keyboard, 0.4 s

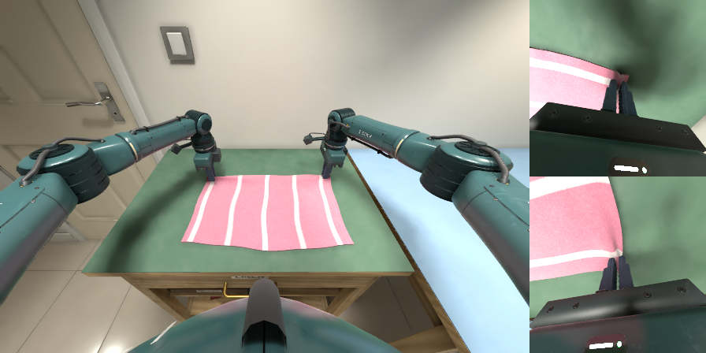R 222 439 513, -1 100 0, -1 0 100, 6. L -190 440 500, 0 100 0, 0 0 100, 6. Base. Head 0 41. Camera 593, 0 66 75, 100 0 0

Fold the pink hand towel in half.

R> d1 r20 s12 i3 L> a1 r18 s11 i3
